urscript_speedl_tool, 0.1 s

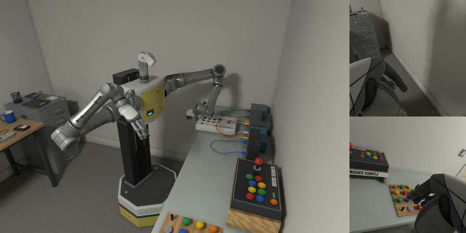R -176 571 934, 25 97 3, 55 -12 -82, 104, tips 9 -10 133, 25 112 135, 7 113 135, -11 113 131. L 143 870 1613, 24 86 44, 87 1 -49, 34, tips 14 -19 132, 16 -91 132, 7 -47 80, -11 -43 71. Base. Camera 904, -1 47 88, 100 1 0

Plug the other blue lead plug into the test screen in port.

speedl(in_tool([0.000, 0.000, 0.000, 0.00, 0.00, 0.00]), a=5) # right
rq_move(0) # right
set_thumb([0.000, 0.000, 0.000]) # right
set_index([0.000, 0.000, 0.000]) # right
set_middle([0.000, 0.000, 0.000]) # right
set_ring([0.000, 0.000, 0.000]) # right
speedl(in_tool([0.000, 0.000, 0.000, 0.00, 0.00, 0.00]), a=5) # left
rq_move(123) # left
set_thumb([0.000, 0.000, 0.000]) # left
set_index([0.000, 0.000, 0.000]) # left
set_middle([0.000, 0.000, 0.000]) # left
set_ring([0.000, 0.000, 0.000]) # left
set_base([0.000, 0.000, 0.00])
